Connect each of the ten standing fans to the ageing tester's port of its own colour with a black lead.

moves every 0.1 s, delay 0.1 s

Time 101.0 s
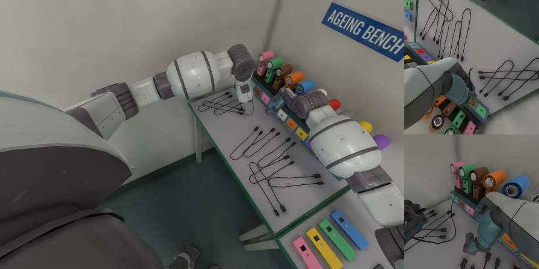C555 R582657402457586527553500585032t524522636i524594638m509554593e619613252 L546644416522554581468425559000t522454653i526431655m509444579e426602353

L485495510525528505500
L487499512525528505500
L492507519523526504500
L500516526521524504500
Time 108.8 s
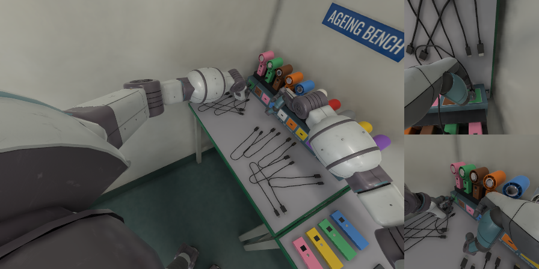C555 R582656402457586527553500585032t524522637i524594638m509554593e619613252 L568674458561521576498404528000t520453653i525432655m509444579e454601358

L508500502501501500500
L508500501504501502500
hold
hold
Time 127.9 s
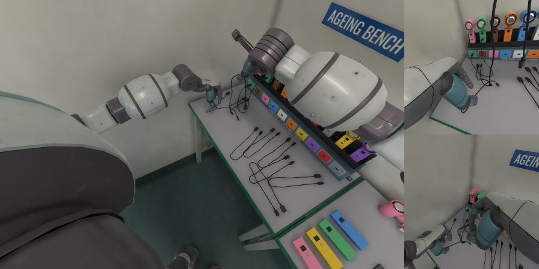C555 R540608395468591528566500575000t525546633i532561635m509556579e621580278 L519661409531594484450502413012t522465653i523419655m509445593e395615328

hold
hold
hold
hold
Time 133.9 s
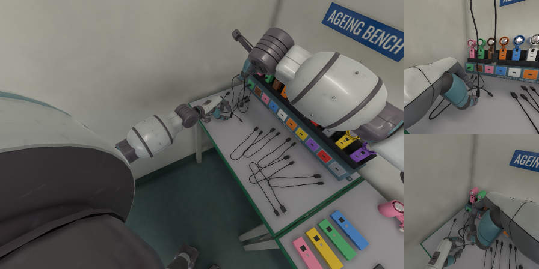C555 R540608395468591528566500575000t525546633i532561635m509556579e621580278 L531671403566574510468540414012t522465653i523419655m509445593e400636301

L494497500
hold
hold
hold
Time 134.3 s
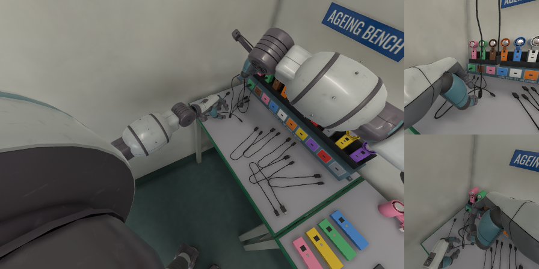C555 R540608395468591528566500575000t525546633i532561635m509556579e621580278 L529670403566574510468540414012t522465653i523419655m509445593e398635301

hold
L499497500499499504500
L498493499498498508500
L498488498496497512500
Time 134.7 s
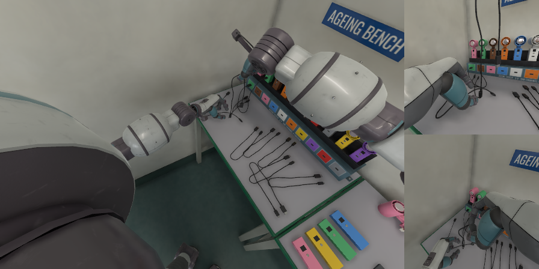C556 R540608395468591528566500575000t525546633i532561635m509556579e621580278 L528669402562578509467537413012t522465653i523419655m509445593e399636300

L499487497495497515500
L506492496496497515500
L514501495496497513500
L518509494497498508500
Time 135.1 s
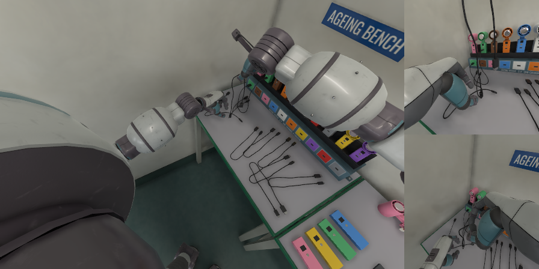C555 R540608395468591528566500575000t525546633i532561635m509556579e621580278 L529667401546589507465525409012t522465653i523419655m509445593e406639302

L517512495
L512512496
L507510497
L501506496
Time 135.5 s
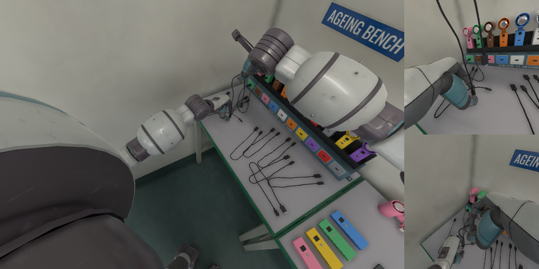C555 R540608395468591528566500575000t525546633i532561635m509556579e621580278 L534671399543590506465522409012t522465653i523419655m509445593e412642301

L498504494
L496502493
L496501494
hold
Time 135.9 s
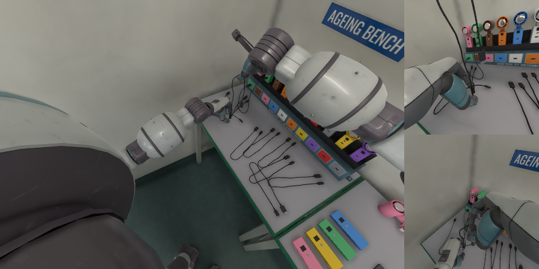C555 R540608395468591528566500575000t525546633i532561635m509556579e621580278 L533673397543590506465523409012t522465653i523419655m509445593e411642299

hold
L500500500
hold
Lt500499500i500503500
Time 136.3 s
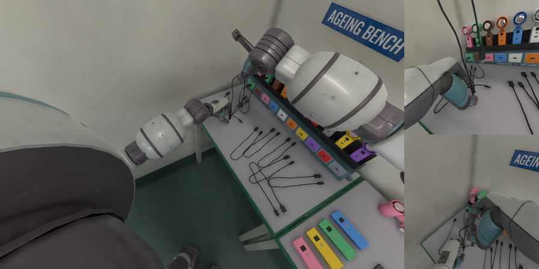C555 R540608395468591528566500575000t525546633i532561635m509556579e621580278 L533673396543590506465523409012t522465653i523419655m509445593e410642299

L501500501500499500500t500496500i501506500
L502501502500497499500i501507500
L503501503500496499500t500496500i501507500
L502501503500495499500t500496500i501506500
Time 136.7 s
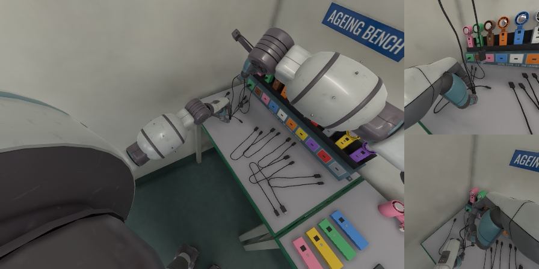C555 R540608395468591528566500575000t525546633i532561635m509556579e621580278 L534673397544590507469523408005t522461653i524426655m509445593e413644297

L502500503500496499500t500496500i501507500
L502501502499496499500t500495500
L501501502t500495500i500501499
Lt500494500
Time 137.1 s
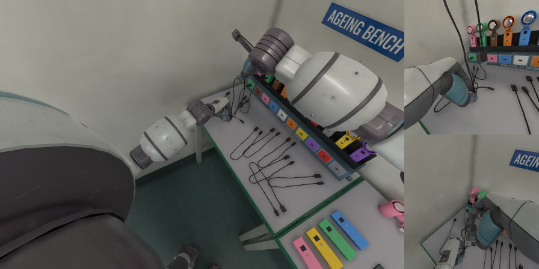C555 R540608395468591528566500575000t525546633i532561635m509556579e621580278 L535673398545589509474522406000t522457654i525431656m509445593e416646295

Lt500493499
Lt500494498i501509498m500500499
Lt501489496i503516496m500500496
Lt501484494i503521493
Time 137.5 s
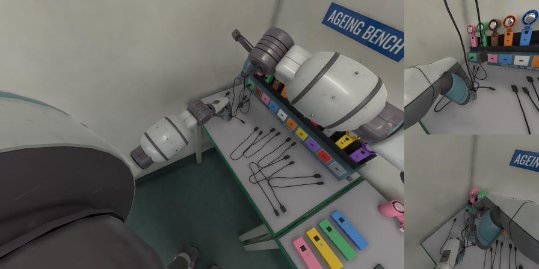C555 R540608395468591528566500575000t525546633i532561635m509556579e621580278 L534673398545589509474522406000t522455654i525432655m509445591e416646295

Li503519493m500500496
Lm500500496
L501500500t502485495i503516494m500500496
L501499500t502490497i502511497m500500496
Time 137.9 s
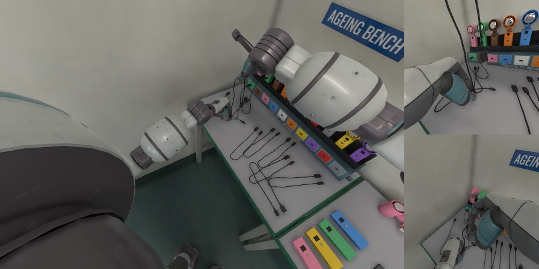C555 R540608395468591528566500575000t525546633i532561635m509556579e621580278 L535673398545589509474522406000t520455653i525433655m509445585e416646295

Lt502492498i501509498m500500496
Li501509497m500500496
Lt502491498i501510497m500500496
Lm500499497
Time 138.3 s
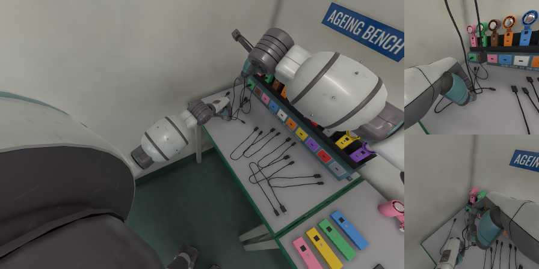C555 R540608395468591528566500575000t525546633i532561635m509556579e621580278 L535673398545589509474522406000t520456654i525433656m509445580e416646295

hold
Lt502489497i502510497
R503502498 L501499500502502502500
R508506493 L504495501506506505500
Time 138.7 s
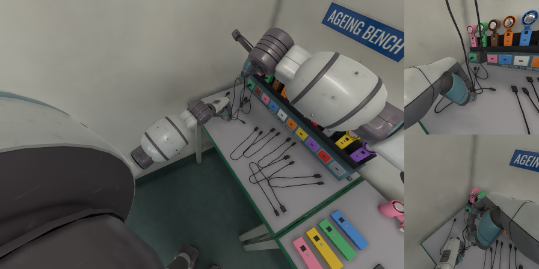C555 R541608394468591528566500575000t525546633i532561635m509556579e621580278 L535673398544589509473523407000t520456654i525435655m509444579e416646295

R514511488501501501500 L507490503511510509500
R519516484502501502500 L510486504515514513500
R522519483502501502500e518512472 L512483504518518517500
R523520482502500502500e519510471 L513481504520521520500
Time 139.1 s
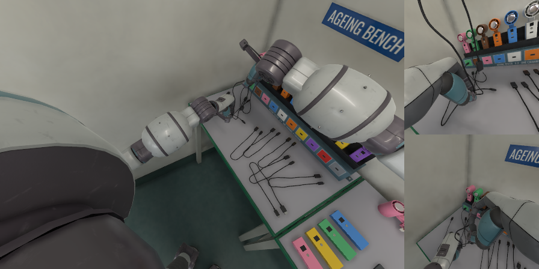C555 R547614389467589530567499574000t525546633i532561635m509556579e627584269 L538668400530593520451533419000t520456654i525435655m509444579e413640306

R523520482501500502500e518510470 L514480505521523521500t502487497i501510497
R524522482501501502500e516512468 L514482505522524521500t503485496i502512496
R524520483502501503500e515511468 L514482505522524521500t503484495i502514495
R524522483502501503500e515511467 L513484505522523521500t503482494i502516494
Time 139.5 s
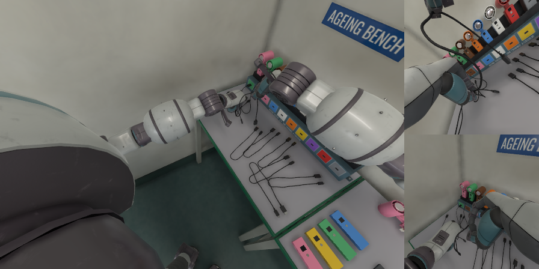C556 R557622382465588533568500573000t525546633i532561635m509556579e634589257 L543660403512590542419534452000t520456654i526435655m509444579e410628323

R524524484502501502500e513512468 L513486504522523521500t503480494i502517493
R524523485503501502500e512511468 L514486505522524521500t504479494i503519493
R524522487503501503500e510509468 L514486506521524521500
R524525488503501503500e509510468 L513490506521523522500t504480493
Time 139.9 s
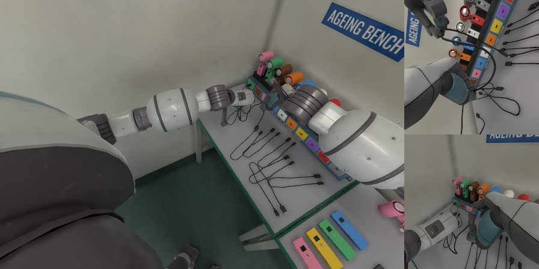C555 R567631376462585536569500572000t525546633i532561635m509556579e638593244 L548654406505575566402515490000t519455654i525435655m509444579e411616337

R524525490503501503500 L513491506522523521500t504478493i503519493
R524527493503501504500 L513492506522523521500
R523527497504501504500 L512493507521523521500
R522528502505501504500 L512494508521523522500
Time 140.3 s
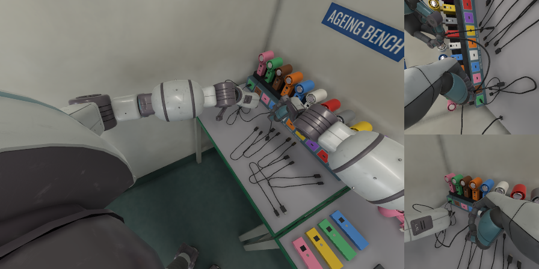C555 R576642373459582541570500572000t525546633i532561635m509556579e640597233 L553649410510552585404483522000t518455654i525436655m509444579e414604348

R519528508505502505500e496513488 L513497508521523522500
R515526516505502505500e493513498 L513499509522523521500
R509522523505502505500e488514506 L514500510522523521500
R504519528505502504500e485516513 L513504511522523522500
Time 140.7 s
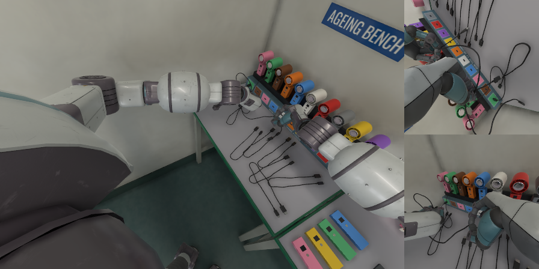C555 R582652379454576546571500570000t525546633i532561635m509556579e637603231 L559648413526530592425446539000t518455654i525436655m509444579e419594356

R499513529504502504500 L515504512522523522500
R497510525503501503500 L515507512521523522500
R496506519503501502500 L517505513521523522500
R498502513 L518504514522523522500
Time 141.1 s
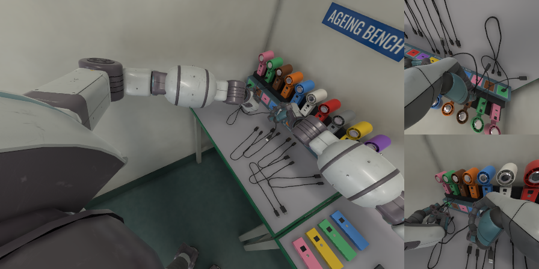C556 R581656389451571551572500569000t525546633i532561635m509556579e632607237 L567649418549513586460416536000t518455654i525436655m509444579e427584363

R498502508 L521507515521522521500
L529508518518519518500
L535507521513514513500
L536507520506507507500
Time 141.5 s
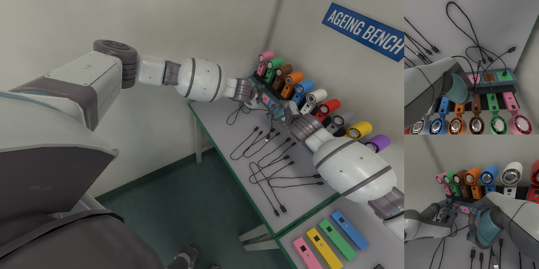C555 R581657392452571551573500569000t525546633i532561635m509556579e631608239 L577652424567507573488403520000t518455654i525436655m509444579e436578367

L530505516
R500500500 L522503510
L513501506
Lt504482495i502515495
